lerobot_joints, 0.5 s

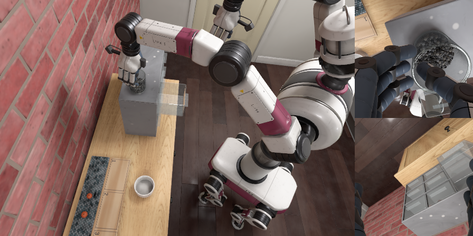R joints 154 -6 50 68 -18 -89 -41, 458 49 501, 0 0 -100, 0 100 0, 126, tips 0 -75 145, 23 74 147, 0 74 147, -23 74 147. L joints 134 4 -11 50 5 -79 91, 660 329 382, 5 2 -100, 21 -98 -1, 7, tips 0 13 144, 23 -6 145, 0 -12 147, -23 -6 145. Torso joints 242. Camera 217 742 1040, 26 -49 -84, -80 -59 9
{"right_j1.pos": 153.9, "right_j2.pos": -5.7, "right_j3.pos": 50.4, "right_j4.pos": 68.4, "right_j5.pos": -18.3, "right_j6.pos": -88.6, "right_j7.pos": -41.4, "right_grip.pos": 100, "right_thumb_x.pos": 0.0, "right_thumb_y.pos": -75.3, "right_thumb_z.pos": 145.1, "right_index_x.pos": 23.0, "right_index_y.pos": 73.6, "right_index_z.pos": 146.7, "right_middle_x.pos": 0.0, "right_middle_y.pos": 73.6, "right_middle_z.pos": 146.7, "right_ring_x.pos": -23.0, "right_ring_y.pos": 73.6, "right_ring_z.pos": 146.7, "left_j1.pos": 134.4, "left_j2.pos": 3.6, "left_j3.pos": -10.9, "left_j4.pos": 50.4, "left_j5.pos": 5.2, "left_j6.pos": -78.9, "left_j7.pos": 91.2, "left_grip.pos": 5, "left_thumb_x.pos": 0.0, "left_thumb_y.pos": 12.5, "left_thumb_z.pos": 144.1, "left_index_x.pos": 23.0, "left_index_y.pos": -6.0, "left_index_z.pos": 144.8, "left_middle_x.pos": 0.0, "left_middle_y.pos": -12.0, "left_middle_z.pos": 147.2, "left_ring_x.pos": -23.0, "left_ring_y.pos": -6.0, "left_ring_z.pos": 145.0, "t1.pos": 242.2}

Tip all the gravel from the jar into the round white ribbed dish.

{"right_j1.pos": 153.9, "right_j2.pos": -5.8, "right_j3.pos": 50.5, "right_j4.pos": 68.4, "right_j5.pos": -18.2, "right_j6.pos": -88.5, "right_j7.pos": -41.4, "right_grip.pos": 100, "right_thumb_x.pos": 0.0, "right_thumb_y.pos": -75.3, "right_thumb_z.pos": 145.1, "right_index_x.pos": 23.0, "right_index_y.pos": 73.6, "right_index_z.pos": 146.8, "right_middle_x.pos": 0.0, "right_middle_y.pos": 73.6, "right_middle_z.pos": 146.8, "right_ring_x.pos": -23.0, "right_ring_y.pos": 73.6, "right_ring_z.pos": 146.8, "left_j1.pos": 149.0, "left_j2.pos": 0.2, "left_j3.pos": -9.5, "left_j4.pos": 75.2, "left_j5.pos": 4.2, "left_j6.pos": -52.0, "left_j7.pos": 92.7, "left_grip.pos": 70, "left_thumb_x.pos": 0.0, "left_thumb_y.pos": 53.6, "left_thumb_z.pos": 145.1, "left_index_x.pos": 23.0, "left_index_y.pos": -51.9, "left_index_z.pos": 146.6, "left_middle_x.pos": 0.0, "left_middle_y.pos": -51.4, "left_middle_z.pos": 146.8, "left_ring_x.pos": -23.0, "left_ring_y.pos": -52.2, "left_ring_z.pos": 146.8, "t1.pos": 242.1}
